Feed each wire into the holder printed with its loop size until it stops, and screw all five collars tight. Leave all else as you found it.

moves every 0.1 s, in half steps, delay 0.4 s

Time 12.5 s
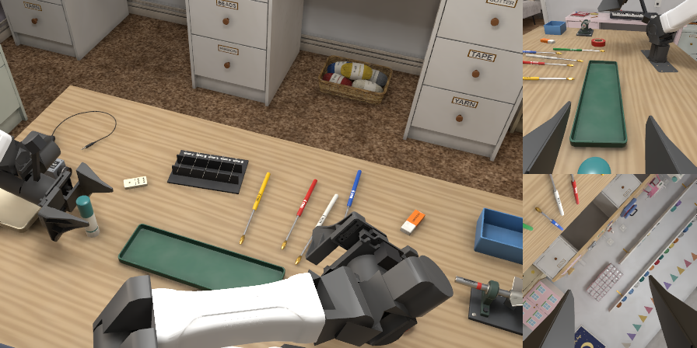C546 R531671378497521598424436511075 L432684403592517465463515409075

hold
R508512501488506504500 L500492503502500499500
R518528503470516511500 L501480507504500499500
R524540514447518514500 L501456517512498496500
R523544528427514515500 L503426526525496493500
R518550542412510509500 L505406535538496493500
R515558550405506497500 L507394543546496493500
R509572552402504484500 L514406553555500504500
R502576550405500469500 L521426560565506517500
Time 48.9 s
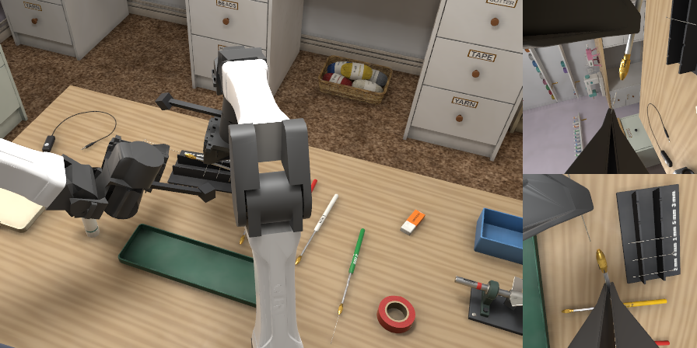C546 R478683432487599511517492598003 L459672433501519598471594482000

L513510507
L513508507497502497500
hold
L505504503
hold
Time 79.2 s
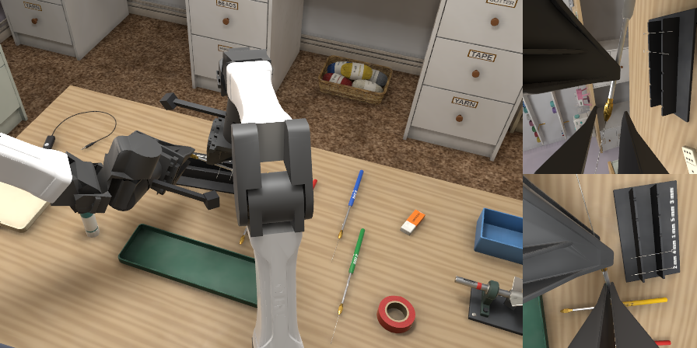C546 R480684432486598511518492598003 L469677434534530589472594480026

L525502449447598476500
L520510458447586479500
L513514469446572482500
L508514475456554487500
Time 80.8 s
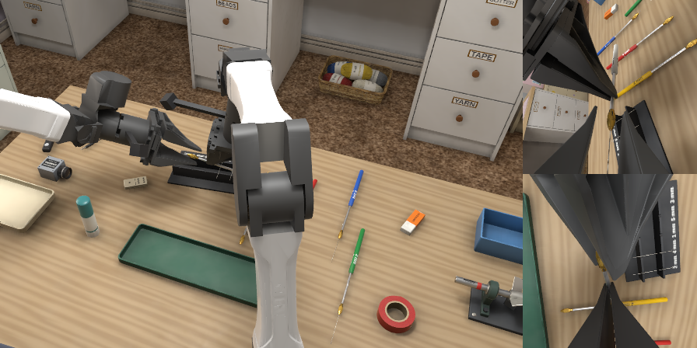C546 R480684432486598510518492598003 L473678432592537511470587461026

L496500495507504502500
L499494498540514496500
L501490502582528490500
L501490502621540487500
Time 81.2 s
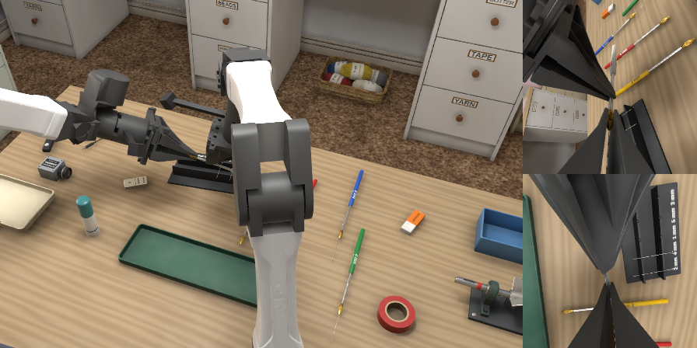C546 R479684432485598510518492598003 L472677432592538511468587462006

L500490500648550483500
L499492498663554481500
L499492498670556480500
L497494497674558482500
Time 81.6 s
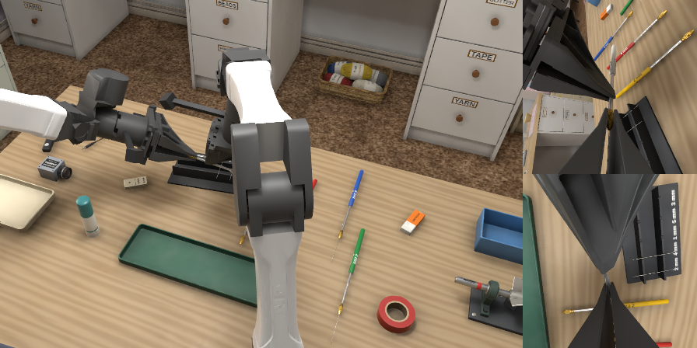C546 R479684432485598510518492598003 L472677432593535512468593483006

L497496497674558482500
L499500498677558483500
L499504498674558482500
L499508498674558482500
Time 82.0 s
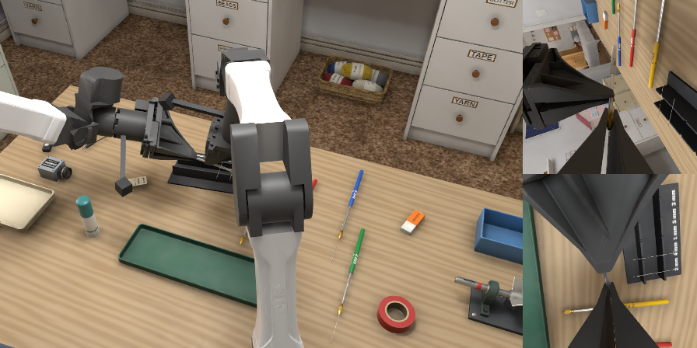C546 R479684432486598510518492598003 L472677431598520508479581555006

L497512497671558485500
L495514497665556484500
L495514497659554486500
L495512497645548488500
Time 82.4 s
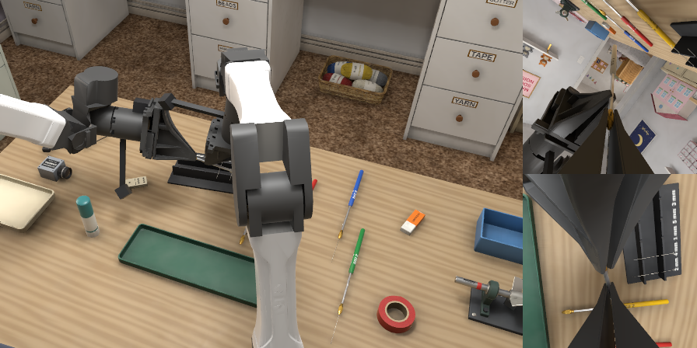C546 R479684432486598510518492598003 L472677431599511494504520598006

L496510498629544490500
L497508500603534491500
L497504500577526494500
L497504500552518497500
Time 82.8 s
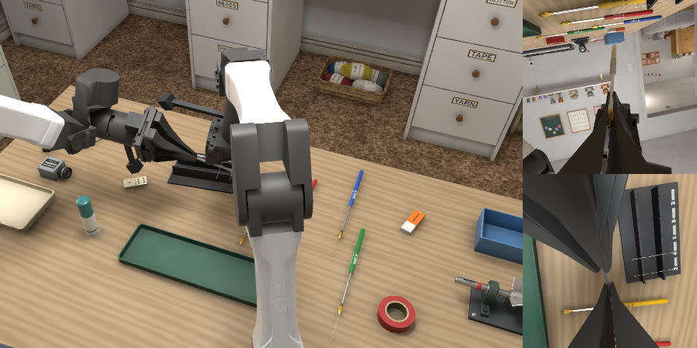C546 R479684432486598511518492598003 L472677431597514479525448582006

hold
hold
hold
hold
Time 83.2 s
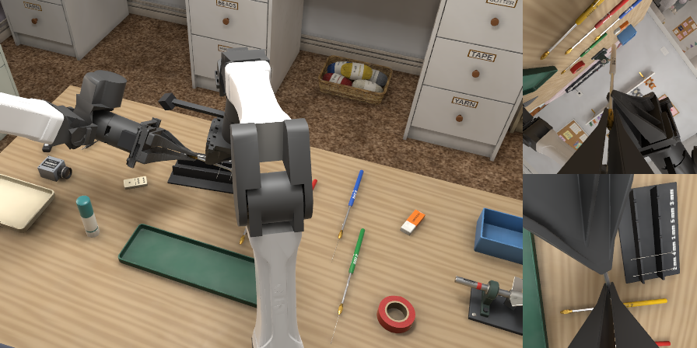C546 R479684432486598511518492598003 L472678431594520473532419548006

L497502500501500502516
hold
hold
hold
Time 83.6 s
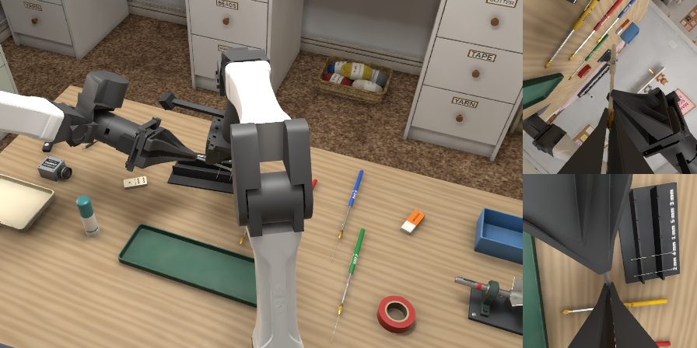C546 R479684432486598511518492598003 L472678431593522472533415542006

L498498501488496502500
L500492503457484504500
L498488504421472508500
L500486503388462508500
L501486504365452512500
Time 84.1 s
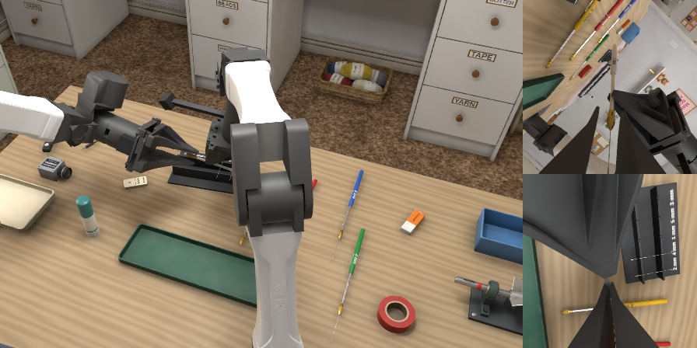C546 R479684432486598511518492598003 L472678431593522472533415542022

L501486502348448513500
L501488502336444514500
L501494502329440515500
L500496503324438515500
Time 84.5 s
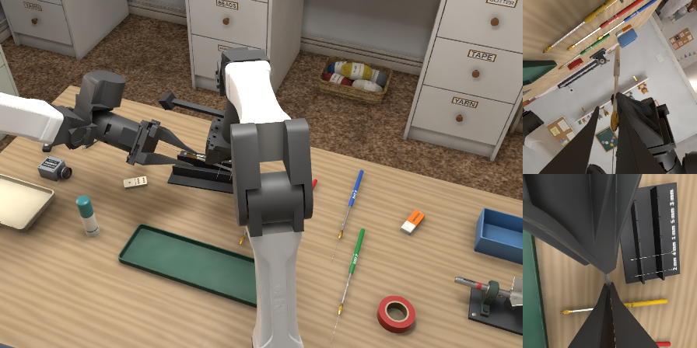C546 R479684432486598511518492598003 L472678431596517476529440575022

L500498503321436517500
L501498504319436516500
L504500505318436517500
L504502505319436518500
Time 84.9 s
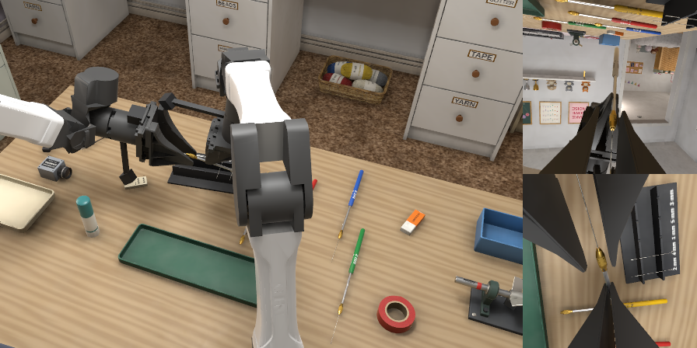C546 R479684432486598511518492598003 L471678430599513491508508599022

L501506504320438520500
L499506506327440519500
L499508508345446518500
L499508508368454515500
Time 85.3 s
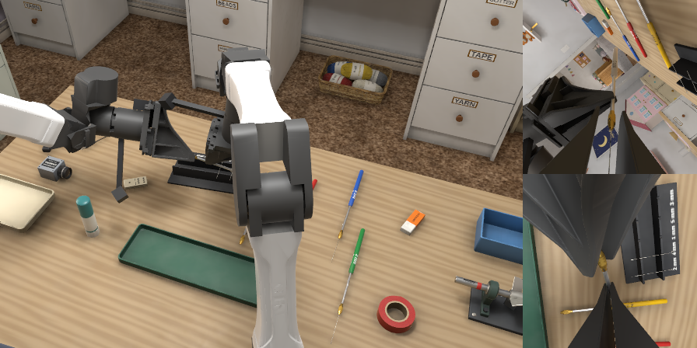C546 R479684432486598511518492598003 L472677431598518506482576563022

L499508508399464512500
L498510507428474510478
L499510506
hold
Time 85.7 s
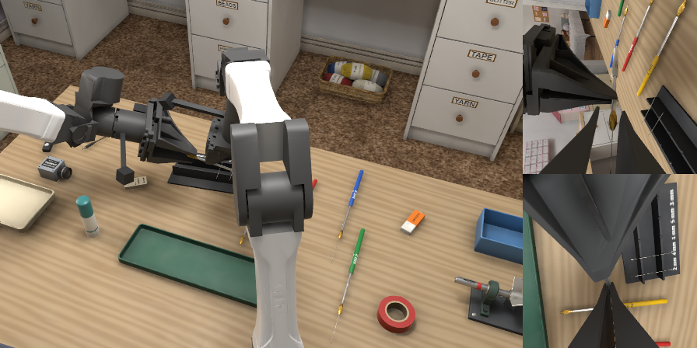C546 R479684432486598511518492598003 L472676431594531511470595494022

hold
L501502504506500501500
L502498506547514495500
L502496506591528491500
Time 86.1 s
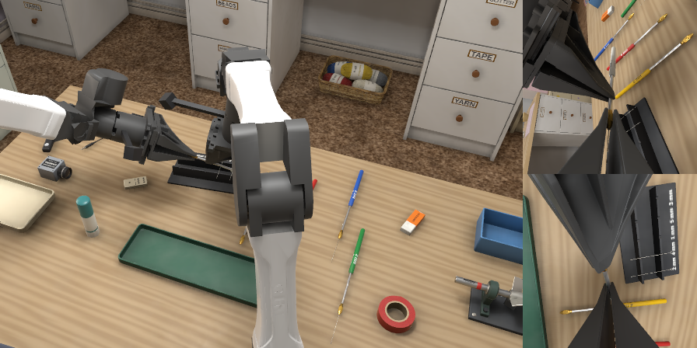C546 R479684432486598511518492598003 L472677432592537510468588465006

L501494504629540488500
L500494503654548483500
L500494503667552483500
L498494501673554481500
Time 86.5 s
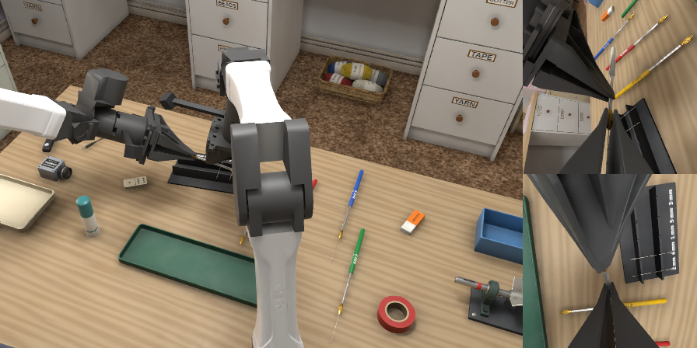C546 R479684432486598511518491598003 L472677432593536510468591474006

L498496501675556481500
L498498501677556483500
L500500500677558483500
L500502500677558483500
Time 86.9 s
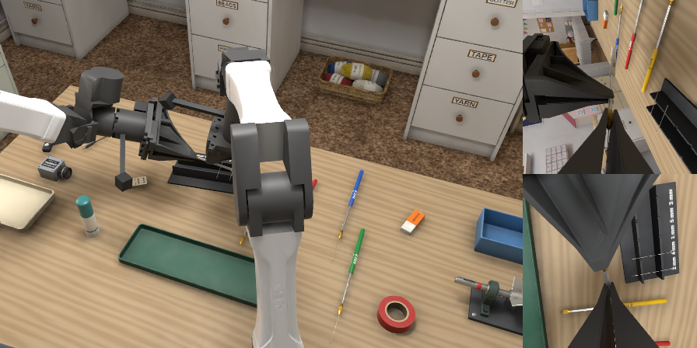C546 R479684432486598511518492598003 L472677431597523509476587542006

L500504500674558482500
L499508498669558483500
L497510497664556486500
L497510497654552486500
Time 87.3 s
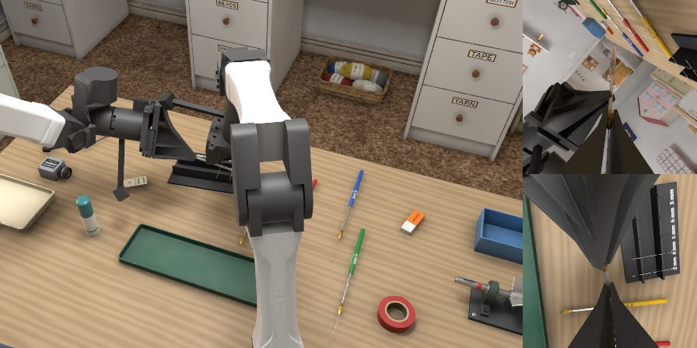C546 R479684432486598511518492598003 L472678431599513497499533594006

L496508498641548486500
L497506500622542488500
L499502498596534491500
L500500497570524494500
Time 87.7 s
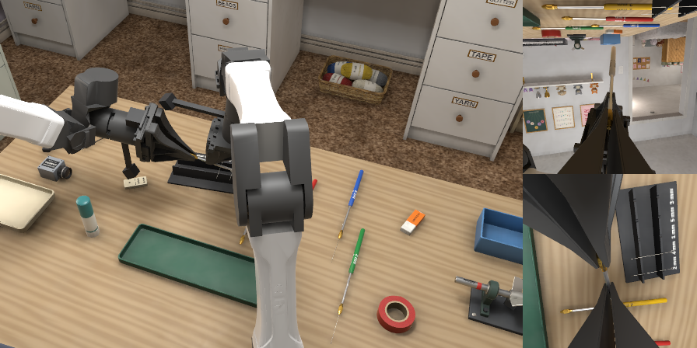C546 R480684432486598511518492598003 L472678431597514481523459588006

L499500498546516496500
hold
hold
L499500496508504501522
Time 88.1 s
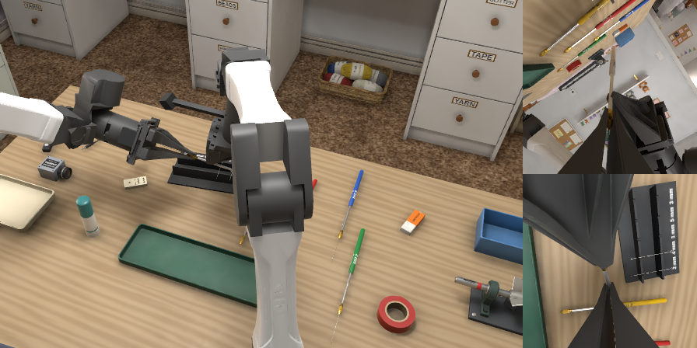C546 R480684432486598511518492598003 L472678431594520474532421553005

hold
L499500498503502500500
hold
L499498498
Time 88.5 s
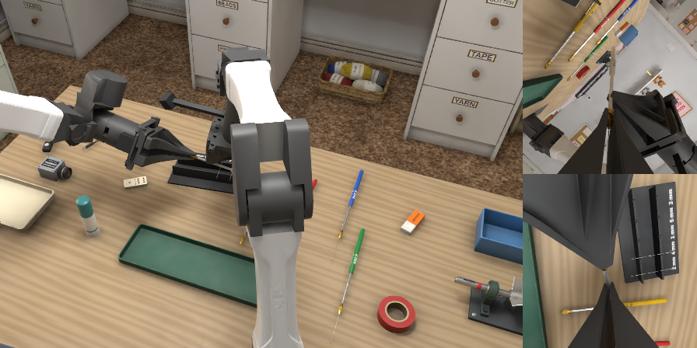C546 R479684432486598511518491598002 L472678431594522473533416543015

R502502499500496503500 L489500493498504501500
R507504499501494502500 L471502487497506503500
R523510497501492502500 L440502487488504510500
R541516493 L407502490473498517500
